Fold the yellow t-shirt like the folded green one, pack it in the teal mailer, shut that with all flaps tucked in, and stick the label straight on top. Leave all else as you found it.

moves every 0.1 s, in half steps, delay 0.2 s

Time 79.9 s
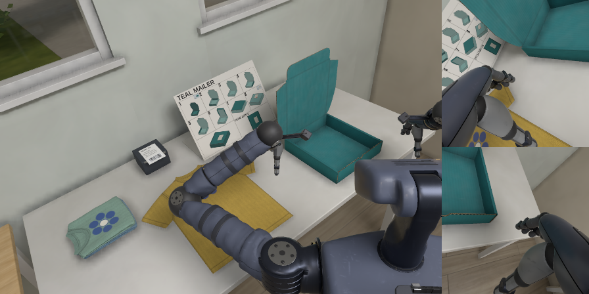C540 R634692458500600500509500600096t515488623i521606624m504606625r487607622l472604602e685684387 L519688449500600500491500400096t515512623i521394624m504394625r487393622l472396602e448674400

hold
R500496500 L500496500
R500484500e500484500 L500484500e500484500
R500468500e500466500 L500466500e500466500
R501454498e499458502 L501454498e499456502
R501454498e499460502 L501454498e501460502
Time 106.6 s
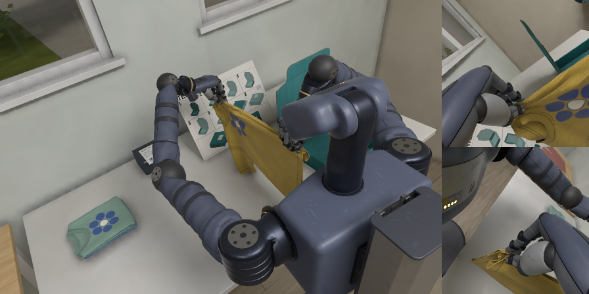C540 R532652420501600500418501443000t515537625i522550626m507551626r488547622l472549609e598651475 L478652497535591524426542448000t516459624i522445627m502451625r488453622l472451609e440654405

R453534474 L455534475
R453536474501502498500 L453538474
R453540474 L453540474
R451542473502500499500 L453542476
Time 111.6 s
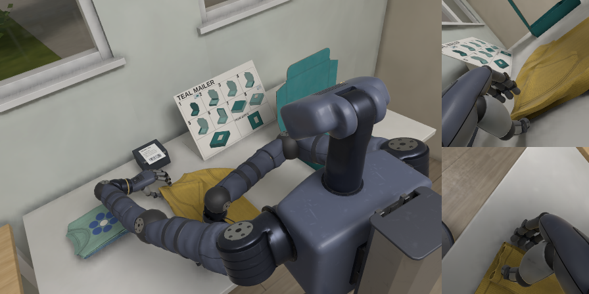C540 R465720382521597515420526445042t515518624i521575626m504575625r487576621l472578610e530669445 L411720459541587528429550451042t515482624i521424626m504424625r487424622l472422609e426677383

hold
R498498499 L500498500
hold
L501498498
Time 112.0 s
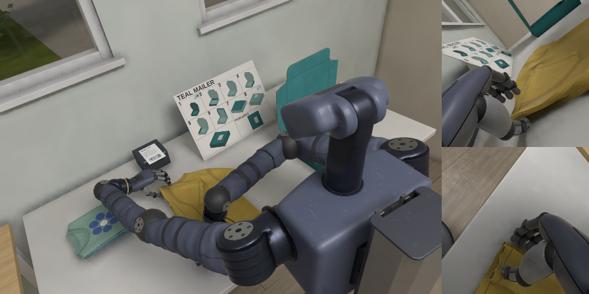C540 R465720382521597515420526445042t515518624i521575626m504575625r487576621l472578610e530669445 L411720459541587528429550451042t515482624i521424626m504424625r487424622l472422609e426676383

hold
hold
hold
R499476498497500503500 L496476499498500506500
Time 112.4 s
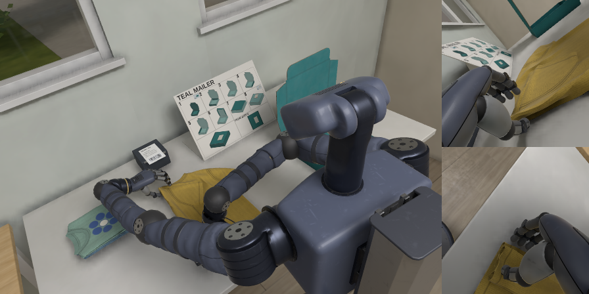C540 R464720382521597515420526445042t515518624i521575626m504575625r487576621l472578610e530669445 L411720459541587528429550450042t515482624i521424626m504424625r487424622l472422609e426677382

R495452494496500507500 L493450496492502512500
R497440495493500510500 L495438494489500518500
R504436499492500512500e514468525 L502434499488500521500
R518434511492500512500e524442540 L513434506485500523500e480470482
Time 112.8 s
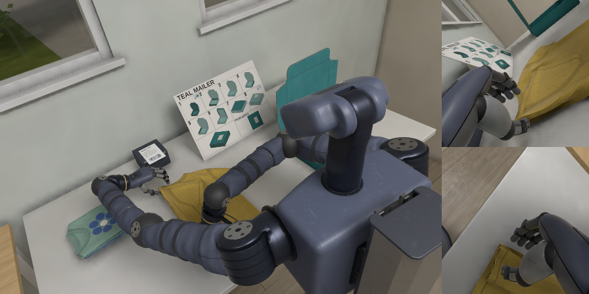C540 R464715382519597513420523445042t515518624i521575626m504575625r487576621l472578610e530667445 L410715458537589526426545450042t515482624i521424626m504424625r487424622l472422609e423676379

R533436522493500510500e537426550 L523434513485500523500e485464494
R553440534491500510500e558424558 L538438519485500523500
R571446543491498510500 L552446523485500523500
R583458551493500508500 L561458528486500521500
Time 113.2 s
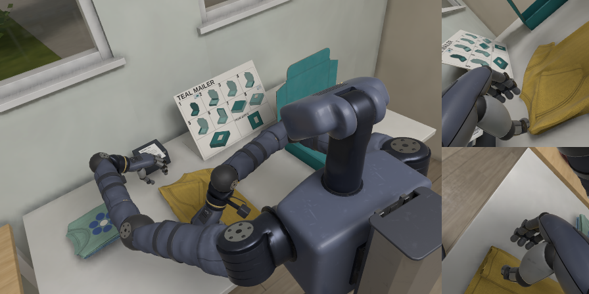C540 R467701384510599507418512444042t515518624i521575626m504575625r487576621l472578610e535656453 L412700459521596515420526446042t515482624i521424626m504424625r487424622l472422609e419670375

R586470554494500507500 L562470530486500519500
R577480551494500505500 L556480529489500516500
R563490541497500503500e586478533 L548488522493500510500e510494515
R537496523e553474519 L528494512496500505500e507496512
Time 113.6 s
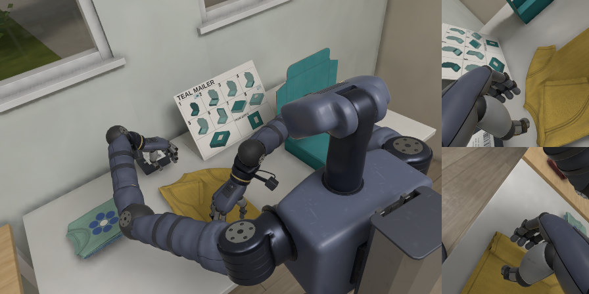C540 R484691394502600502418503443042t515518624i521575626m504575625r487576621l472578610e555651467 L424691464505600504418507444042t515482624i521424626m504424625r487424622l472422609e420664380

R511498505500500500500e517492505 Le504498507
Re500498500 L498500499
hold
hold
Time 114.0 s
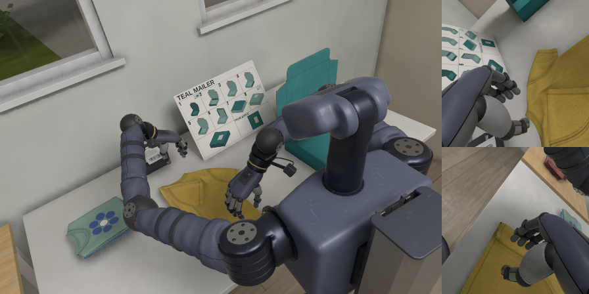C540 R493689400499600500418500443042t515518624i521575626m504575625r487576621l472578610e567648472 L430689468500600500417500444042t515482624i521424626m504424625r487424622l472422609e422663383

R502500501
R502500501 L502498501
R502500501
hold
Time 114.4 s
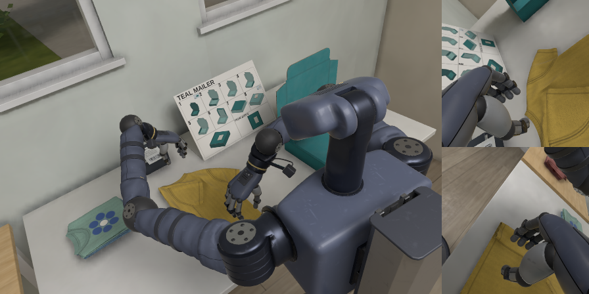C540 R492689400500600500418500443042t515518624i521575626m504575625r487576621l472578610e567648471 L430689468500600500417500444042t515482624i521424626m504424625r487424622l472422609e422663383

hold
R503500503t500505500i500495500m500496500r500496500l500497500 L513500504t500497500i500503500m500503500r500503500l500503500
R507502506i500494500m500495500r500495500 L529502508t500493499i499505499m500502499
R512506510t500505500m500495500r500495500l500496500 L544506513t500497500i500503500m500502500
R516510511t500508499i500495499m500498500l500497500 L556508516t500493499i500504499m500502499
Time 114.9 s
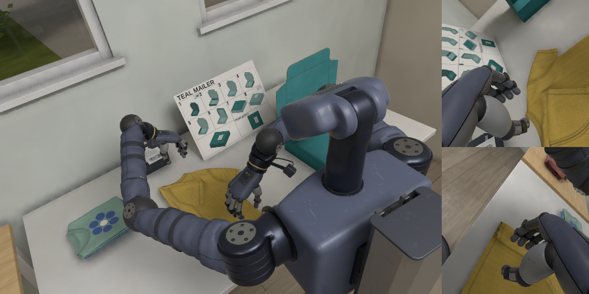C540 R493690400500600500418500443040t515519624i521574626m504574625r487575621l472577610e567648472 L431689468500600501417500444041t515481624i521425626m504425625r487425622l472423609e422663383

R519516514t500501500i500499500m500499500 L564512516500498500500t500502500i500499500m500499500
R521522514i500501500 L572518519m500501500
R521528514498498499500 L578528518t500503501m500500501e515516515
R520534516t500499500 L580534519
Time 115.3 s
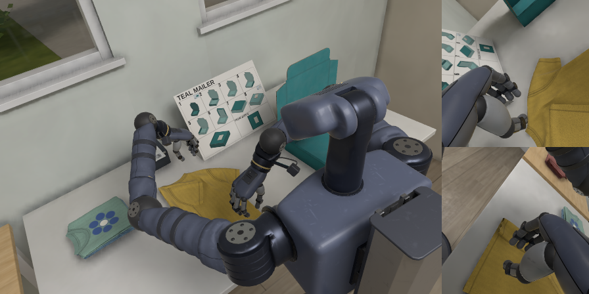C540 R496692402500600500418500443027t515527624i521567625m504570625r487570621l472573610e572650473 L443691471500600500418500443032t515475624i521430625m504428625r487427622l472425609e424666386

R521540514 L579540517
R519546514 L575544513
R517550513 L572546510
R516552511 L567550507
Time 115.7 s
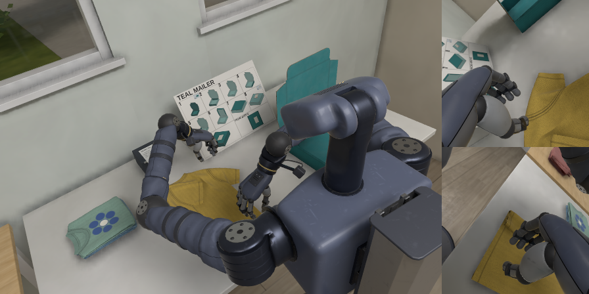C540 R500698405500600499418500443030t515524624i521569625m504570625r487570621l472572610e579655474 L458697475500600500418500443036t515479624i521428625m504427626r487427622l472425609e428671389

R514556508 L557556504
R512560508 L548560501
R507554506 L527558500
R502546501 L508550500
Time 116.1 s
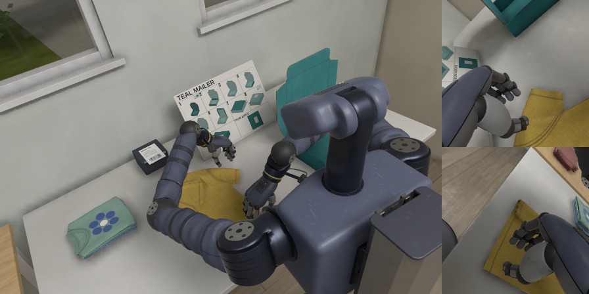C540 R504709408500600499418500443030t515524624i521569625m504570625r487570621l472572610e585663474 L473708477500600500418500443036t515478625i521428625m504427626r487427622l472425609e433677392

R500536500 L500540500
R500524500e499508498 L501530498
R500512500 L500516500e499502498
hold
